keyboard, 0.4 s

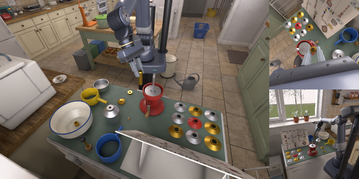R 5 334 457, 32 90 -29, -67 0 -74, 20. Base. Camera 645, -3 69 72, 100 5 0

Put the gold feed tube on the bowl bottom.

> d51 r36 w35 x20
